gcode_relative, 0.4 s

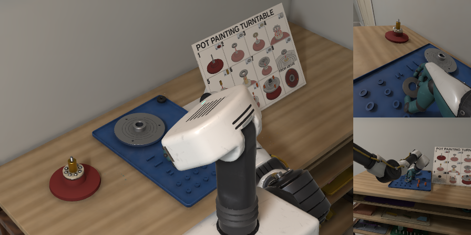R 570 -384 749, -16 34 -93, 90 44 0, 38, tips 16 11 113, 15 84 115, 6 44 75, -10 41 66, -22 39 59. Base. Camera -365 501 1930, 58 -54 -62, -68 -73 0

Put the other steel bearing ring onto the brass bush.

G91 G1 X0.6 Y-0.3 Z-0.3 A0.0 B0.0 C0.0 S30.3
M100 (thumb) 0.7 4.5 -5.2
M100 (index) 0.8 -4.7 -6.7
